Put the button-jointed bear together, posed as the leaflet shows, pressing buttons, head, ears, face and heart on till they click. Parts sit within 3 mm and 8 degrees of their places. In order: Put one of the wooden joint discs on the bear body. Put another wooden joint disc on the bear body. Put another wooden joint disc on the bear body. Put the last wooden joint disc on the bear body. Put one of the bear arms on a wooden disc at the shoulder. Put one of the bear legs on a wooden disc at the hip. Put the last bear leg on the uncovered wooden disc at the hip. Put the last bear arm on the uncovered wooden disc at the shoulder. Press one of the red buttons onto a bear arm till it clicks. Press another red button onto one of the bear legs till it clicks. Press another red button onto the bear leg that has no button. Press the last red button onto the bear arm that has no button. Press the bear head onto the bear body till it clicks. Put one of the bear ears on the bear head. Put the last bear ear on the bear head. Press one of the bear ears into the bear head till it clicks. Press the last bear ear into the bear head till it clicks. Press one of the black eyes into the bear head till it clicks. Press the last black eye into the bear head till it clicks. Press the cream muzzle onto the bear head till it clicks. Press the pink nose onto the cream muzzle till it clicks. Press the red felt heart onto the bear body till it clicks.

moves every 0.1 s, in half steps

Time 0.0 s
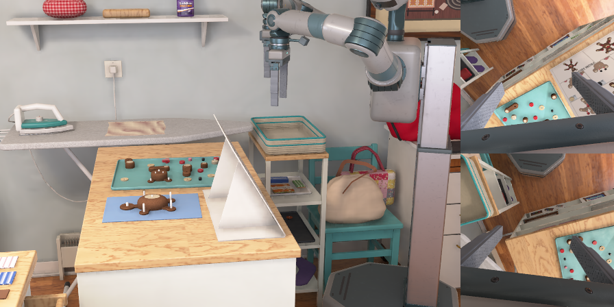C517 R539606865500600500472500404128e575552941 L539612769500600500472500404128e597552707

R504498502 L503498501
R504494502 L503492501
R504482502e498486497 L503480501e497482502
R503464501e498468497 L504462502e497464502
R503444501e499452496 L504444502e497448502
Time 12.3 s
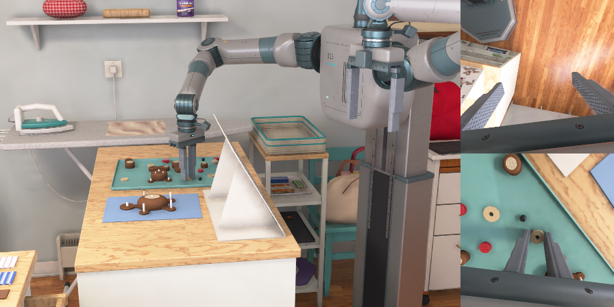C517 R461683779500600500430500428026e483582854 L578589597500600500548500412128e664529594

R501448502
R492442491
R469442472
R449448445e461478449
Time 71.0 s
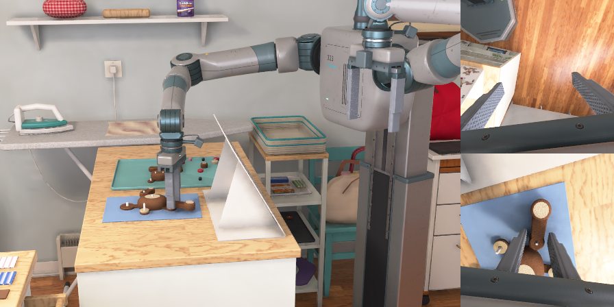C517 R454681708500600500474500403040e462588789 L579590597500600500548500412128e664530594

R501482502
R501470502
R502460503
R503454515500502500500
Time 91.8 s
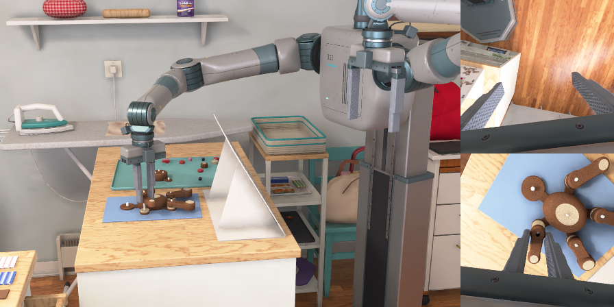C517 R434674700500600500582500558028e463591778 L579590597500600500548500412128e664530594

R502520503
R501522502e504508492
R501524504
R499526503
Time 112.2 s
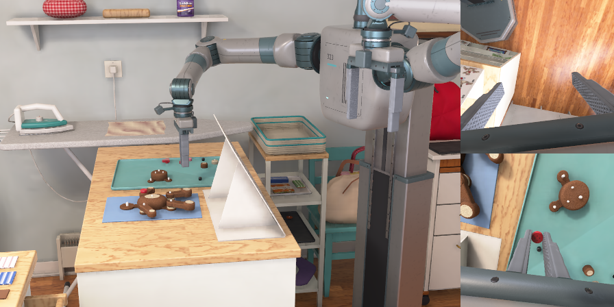C517 R458669770501600500477500597021e481580852 L578589597500600500548500412128e663529594

R467488365499502503500
R469492364
R473496364e444508374
R477504366498500501500e452512371
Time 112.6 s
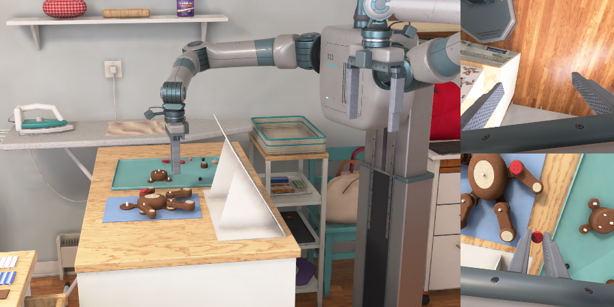C517 R453668746500600501477500597021e470582831 L578589597500600500548500412128e664529594

R483512371e460512373
R488520392
R494526422
R496524455
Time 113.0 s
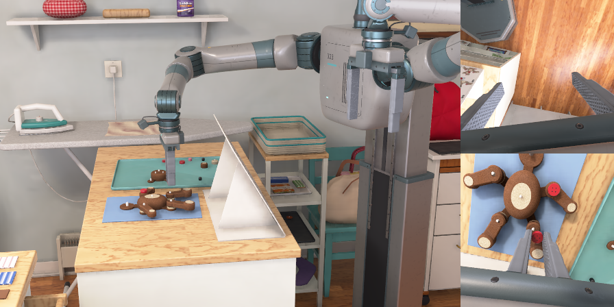C517 R450672729500600501477500597021e464585812 L579590597500600500548500412128e664529594

hold
R499506496
hold
hold
hold
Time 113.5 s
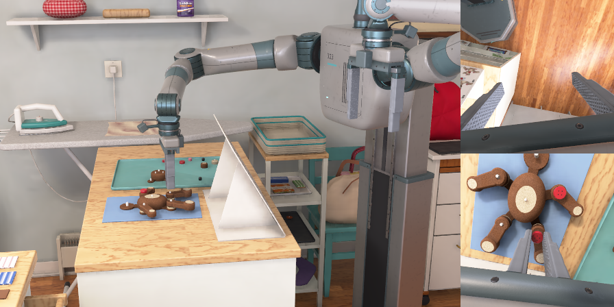C517 R450673727500600500477500597021e464586809 L579589597500600500548500412128e664529594

hold
hold
hold
R501498504
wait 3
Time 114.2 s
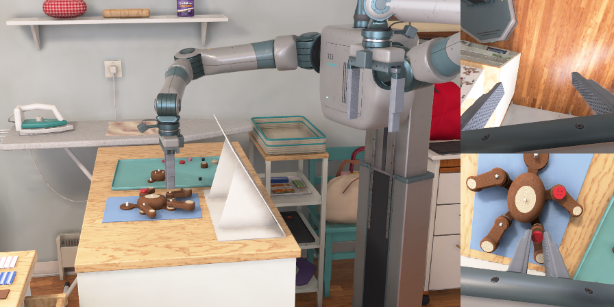C517 R450673727500600500477500597021e464586809 L579589597500600500548500412128e664529594

R499508503
R499516503
R501522504
R499520503
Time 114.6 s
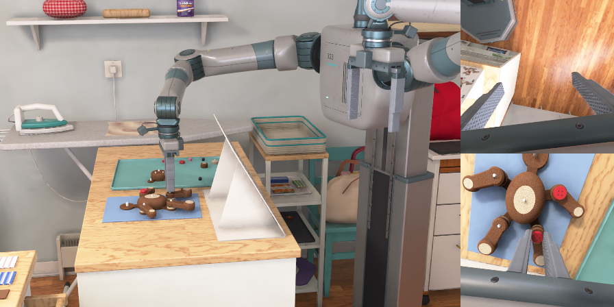C517 R450676728500600500477500597021e464587809 L579589597500600500548500412128e664529594

R501518502
R501518502
R501518502
R501520502
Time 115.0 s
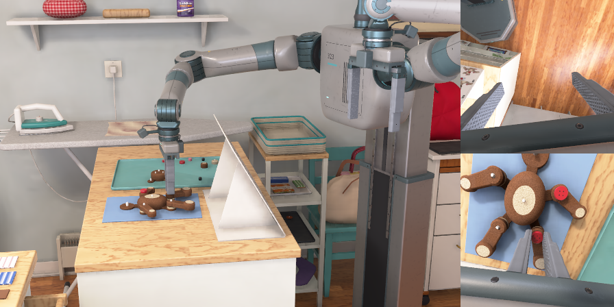C517 R450678728499600500477500597021e464588809 L579589597500600500548500412128e664529594

hold
hold
R502508503
R502498503
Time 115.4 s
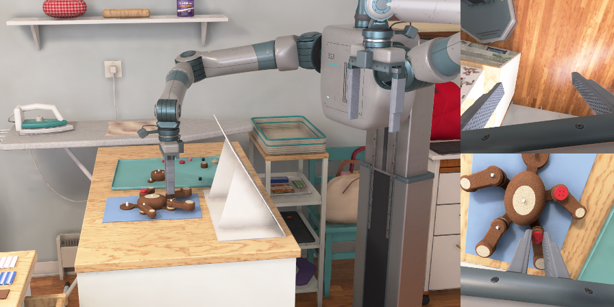C517 R450678728500600500477500597021e464589809 L579590597500600500548500412128e663529594

R502494503
R502490503
hold
hold
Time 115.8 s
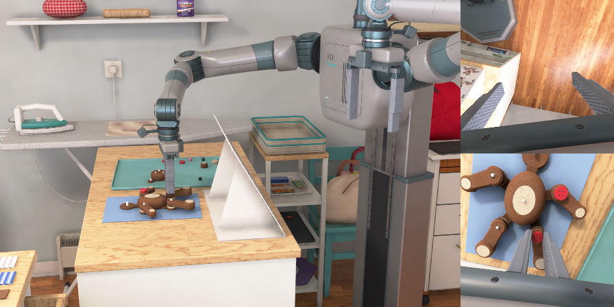C517 R450677728500600500477500597021e464588809 L578589597500600500548500412128e664529594

R501494502
hold
hold
hold
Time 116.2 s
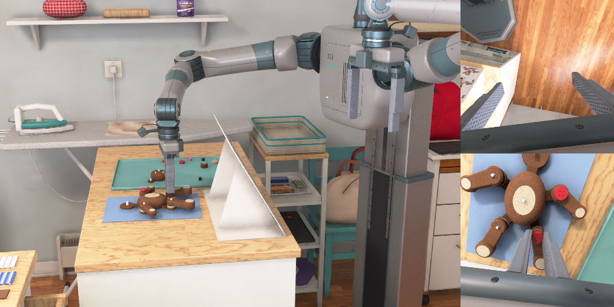C517 R450677728500600500477500597021e464588809 L579589597500600500548500412128e664529594

R501500502
R501504502
hold
hold
hold
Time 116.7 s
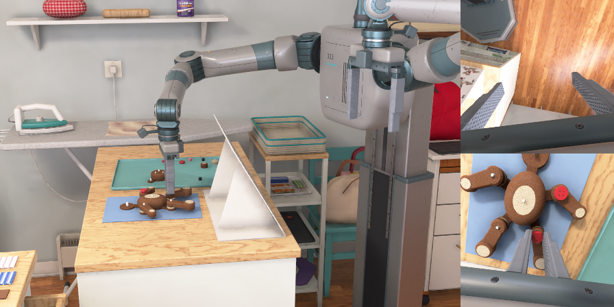C517 R450678728500600500477500597021e464589809 L579589597500600500548500412128e664529594

hold
R501498502500500500512
hold
hold
hold
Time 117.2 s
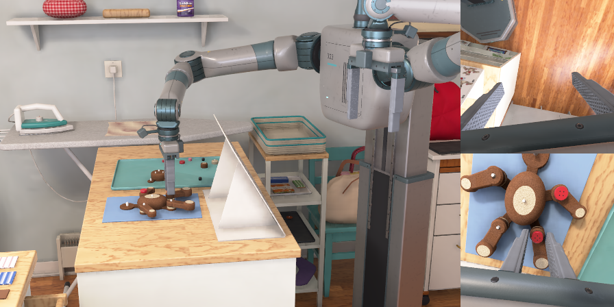C517 R450677728500600500477500597033e464588809 L579589597500600500548500412128e664529594

R502492503
R502480503
R500468514
R496460534
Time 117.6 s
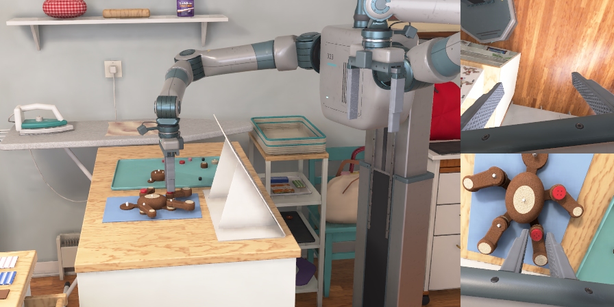C517 R450674729500600500477500597033e464587810 L579590597500600500548500412128e664529594

R495458564
R495462597
R505468622e530474610
R514476635e540472620
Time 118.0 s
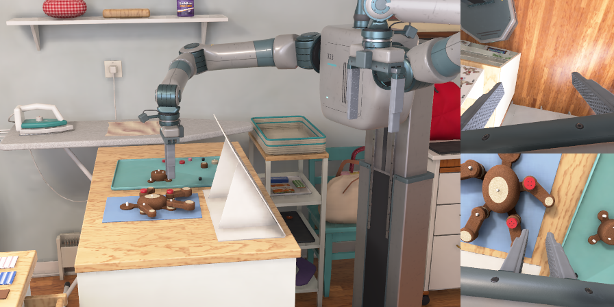C517 R449668744499600500477500597033e467583823 L579590597500600500548500412128e664530594

R525482637
R538490636
R551494632
R563496626
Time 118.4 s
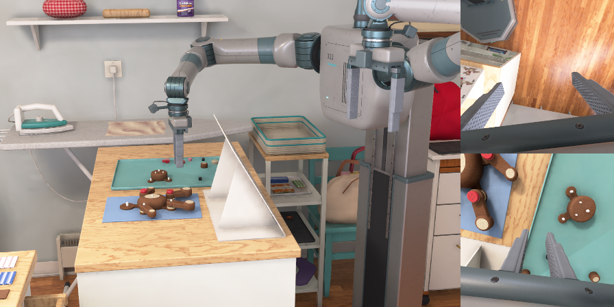C517 R456667767499600500477500597033e477580845 L579589597500600500548500412128e664530594

R574500621502502499500
R584504614
R595508605
R604512597
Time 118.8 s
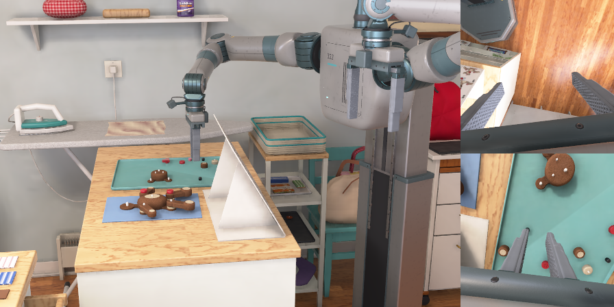C517 R470667786499600500478500598033e491579863 L579589597500600500548500412128e664529594

R610518585
R610526573
R596530553499500498500
R572532536
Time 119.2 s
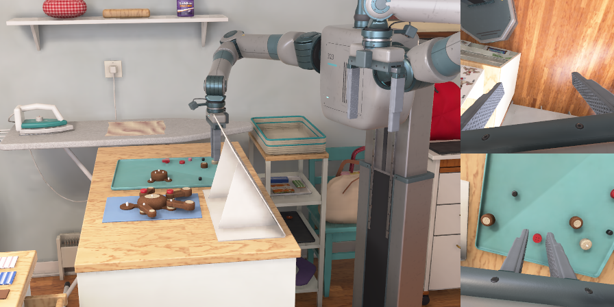C517 R487672798499600500478500598033e504578876 L579589597500600500548500412128e663529594

R545526520
R523516509
hold
hold
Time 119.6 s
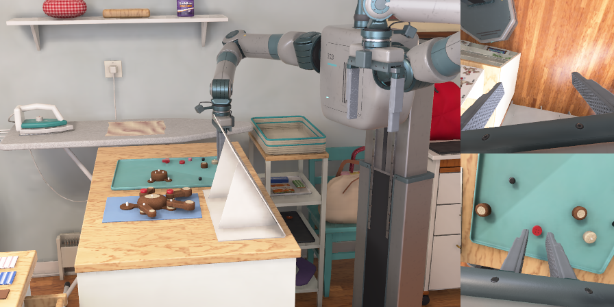C517 R491675799500600500478500598033e507578878 L578589597500600500548500412128e663529594

hold
hold
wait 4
R502512499500498500500
R500526500500496500500
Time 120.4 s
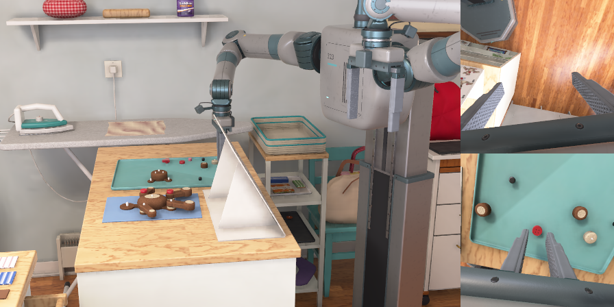C517 R491676799500600500477500597033e507578877 L579589597500600500548500412128e663529594

R501540502
R501544502
R503540501
R503532501
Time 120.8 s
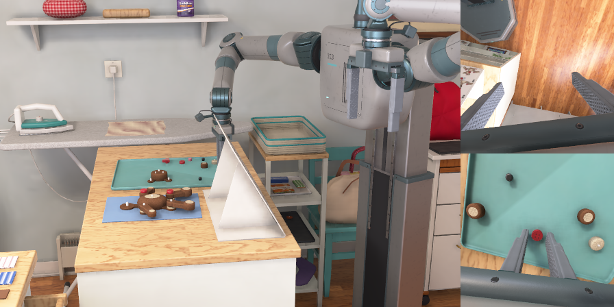C517 R491683799500600500476500597033e504580876 L578589597500600500548500412128e663529594

hold
R501508502
hold
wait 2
R500498500500500500467
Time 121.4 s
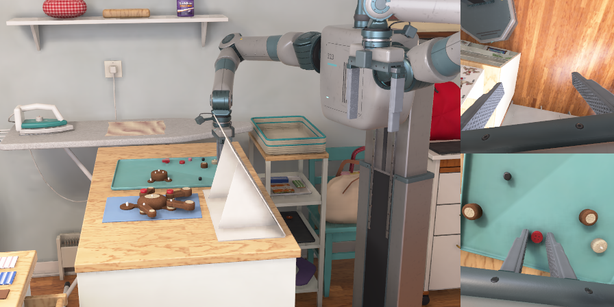C517 R491685799500600500476500597033e504581875 L579589597500600500548500412128e663529594

hold
hold
hold
hold
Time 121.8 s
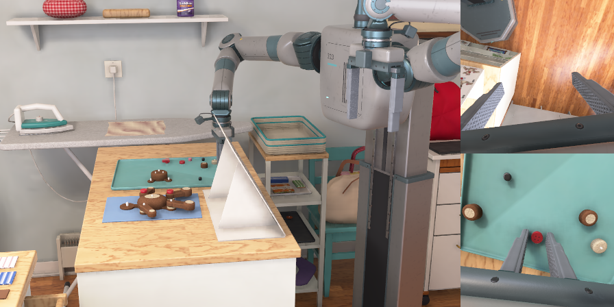C517 R491685799500600500476500597033e504581875 L579589597500600500548500412128e663529594

hold
hold
hold
R503496501
R503478501
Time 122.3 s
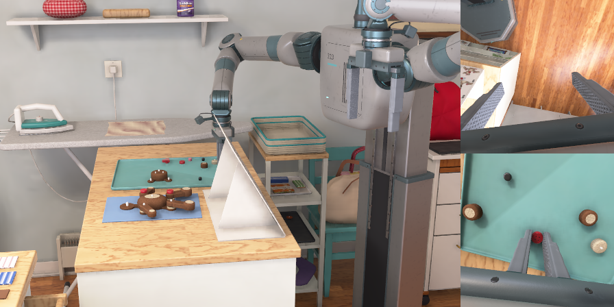C517 R491684799500600500476500597021e504581875 L578589597500600500548500412128e663529594

R499460498
R479448490
R455448480500502500500
R427454460500504500500e456494467
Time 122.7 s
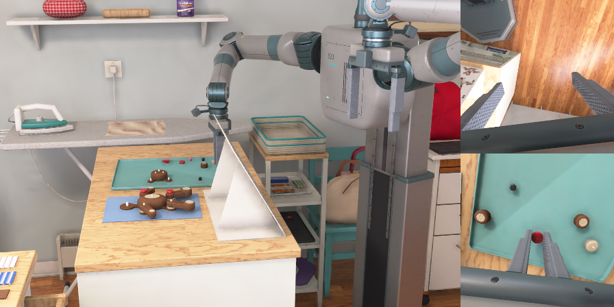C517 R486676797500600500477500597021e504579875 L579589597500600500548500412128e663529594

R409460443e437496449
R400466430501504502500
R400472420501504502500
R406476411501506502500
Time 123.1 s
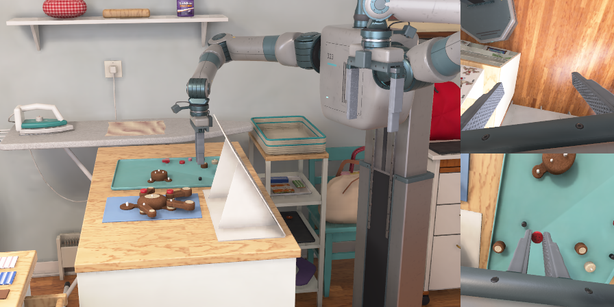C517 R469671785500600500479500598021e493579865 L578589597500600500548500412128e663529594

R414480404
R422482398499506503500e422504398
R429484391498506501500
R439486384498506501500
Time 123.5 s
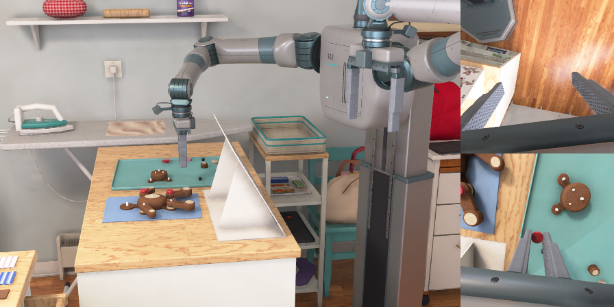C517 R456669767501600500483500599021e479580849 L578589597500600500548500412128e663529594

R448488380498506501500
R459492375
R468494374499504503500
R479496372499504503500e454508374
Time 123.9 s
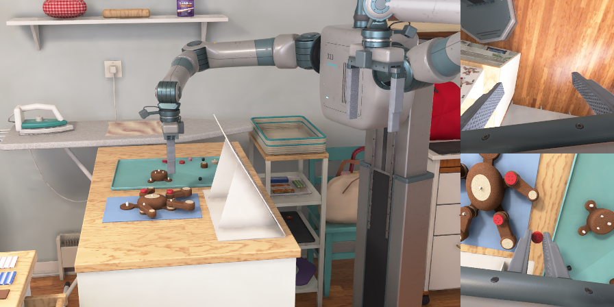C517 R449668746500600500485500599021e469582830 L578589597500600500548500412128e664529594

R489500370499506503500e461508374
R501502369498506501500e467506373
R509508371498506501500
R519514378
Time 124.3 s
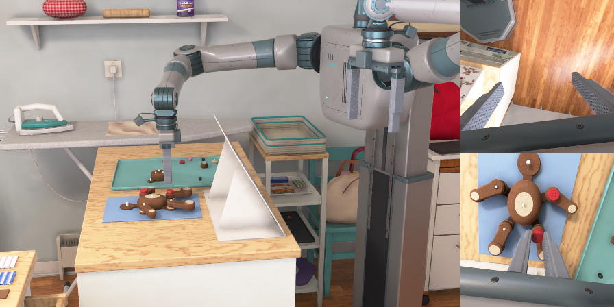C517 R449669724500600500489500599021e463583809 L579590597500600500548500412128e664529594

R524518390498504501500
R523522417498504501500
R518524444
R511518473
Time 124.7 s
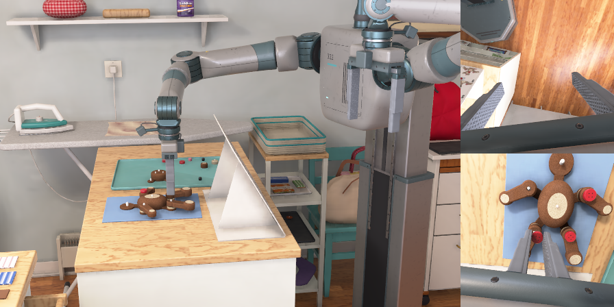C517 R452672710500600500491500600021e462586793 L579590597500600500548500412128e664530594

hold
hold
hold
hold
R501508502
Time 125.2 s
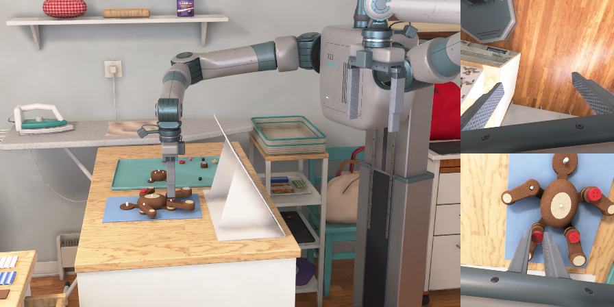C517 R453673709500600500491500600021e462587792 L579589597500600500548500412128e664530594

R501516502
R499520503
R499520503
R499518503
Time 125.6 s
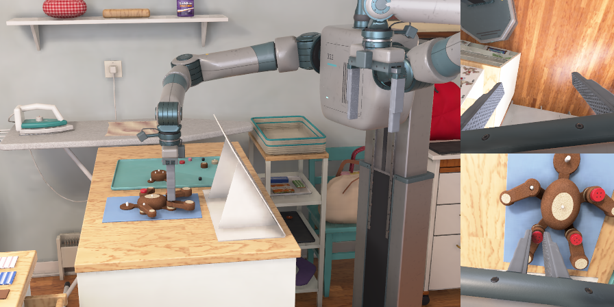C517 R452676709500600500491500600021e463589792 L579590597500600500548500412128e664530594

R502518503
R502518503
R502520503
R502520503
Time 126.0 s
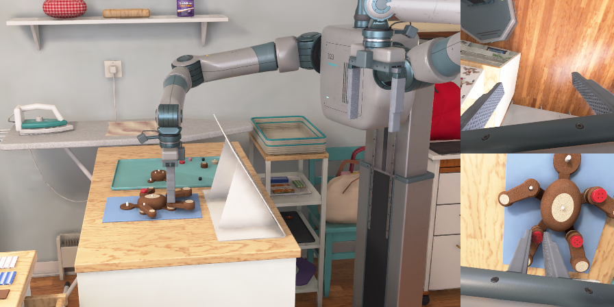C517 R452678709499600500491500600021e463590792 L579589597500600500548500412128e664529594

R502518503
R502508503
R502500503
R502494503
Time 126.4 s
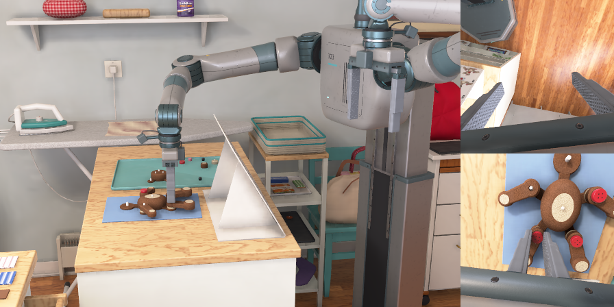C517 R452678709500600500491500600021e463590791 L579590597500600500548500412128e663529594

R502490503
hold
hold
hold
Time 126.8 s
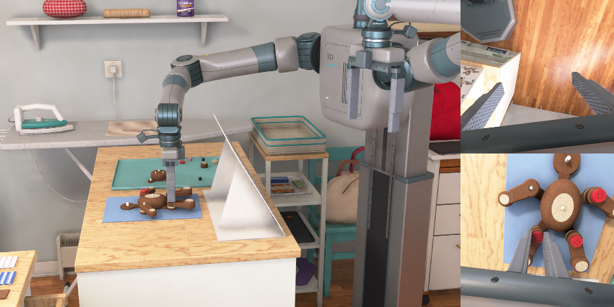C517 R453677709500600500491500600021e463590792 L579589597500600500548500412128e664530594

hold
hold
R501500502
R501504502
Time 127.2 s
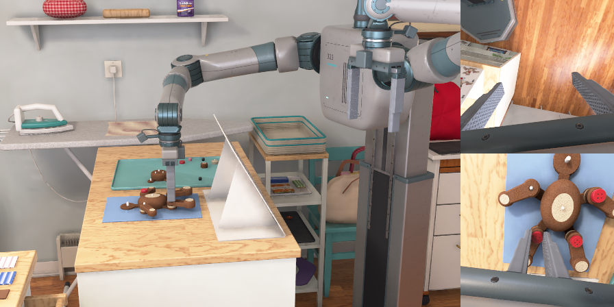C517 R452677709500600500491500600021e463590792 L579589597500600500548500412128e664530594

hold
hold
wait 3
R501500504
hold
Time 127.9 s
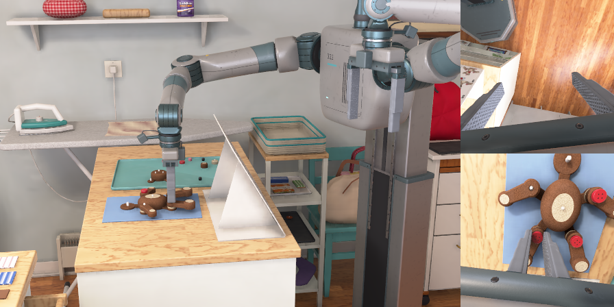C517 R453678709500600500491500600021e463590792 L579589597500600500548500412128e664530594

R499498506
hold
hold
hold
hold
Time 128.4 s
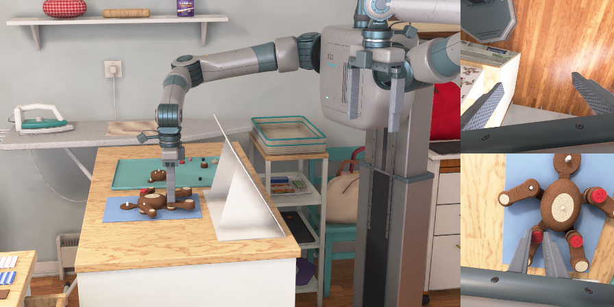C517 R452678709500600500491500600021e463590792 L579589597500600500548500412128e664530594

R501498502500500500512
hold
hold
hold
R502492503
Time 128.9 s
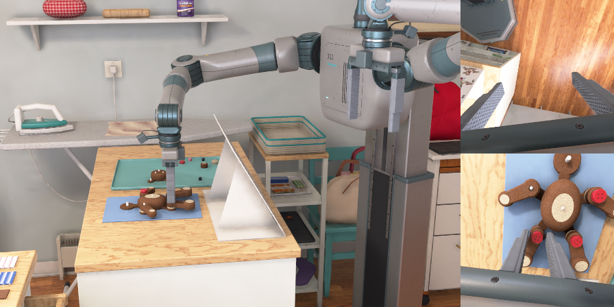C517 R452677709500600500491500600033e463590792 L579590597500600500548500412128e664530594

R502480503
R502468513
R501460531500496500500
R500460560500490500500
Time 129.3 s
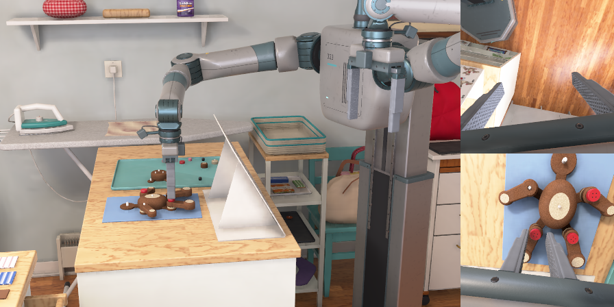C517 R452673711499600500490500600033e462588794 L579590597500600500548500412128e664530594

R500464594500484500500e504468584
R500470618500480500500e512474610
R502476631499478498500e519478622
R502484636501478497500e527486622
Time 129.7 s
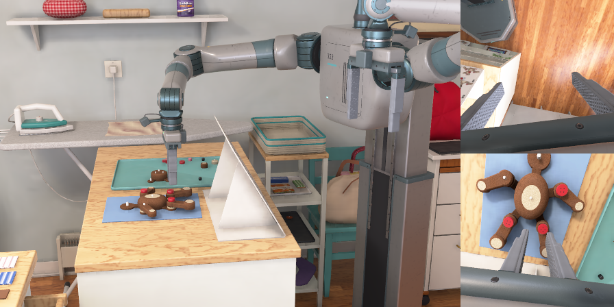C517 R452668728499600499480500598033e464583811 L579589597500600500548500412128e664529594

R502488636502478499500e533484620
R502490636502478499500e539482619
R502492636502478499500
R502494636502478499500
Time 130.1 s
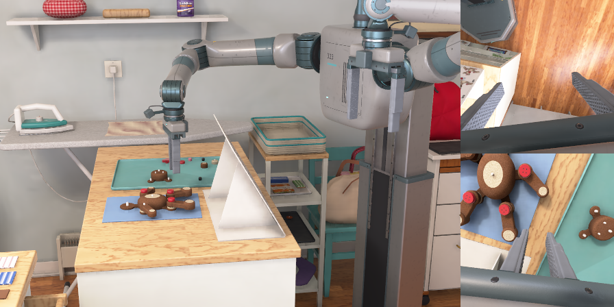C517 R452666751500600500467500595033e470580832 L579590597500600500548500412128e664530594

R501496637500478500500
R501498637500478500500
R501500637500478500500
R502502636502478499500
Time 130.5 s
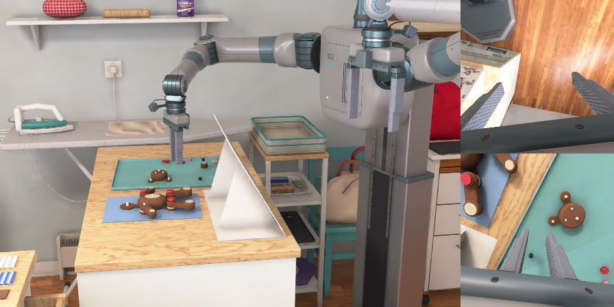C517 R452666774500600499455500589033e481579852 L579589597500600500548500412128e664529594

R502504636502478499500
R502506636502478499500
R502506636500478500500
R502510636500478500500
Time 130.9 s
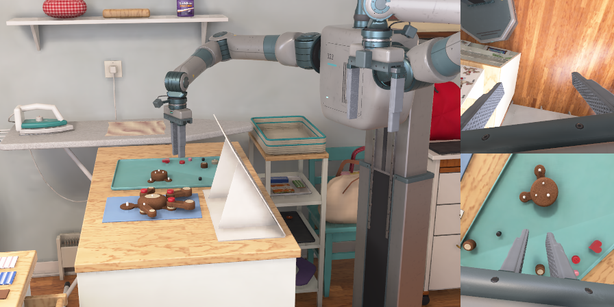C517 R452667797500600499444501583033e495578867 L578589597500600500548500412128e664529594

R502512636501478502500
R502518631501478502500
R502522624503478501500
R501526605502480499500
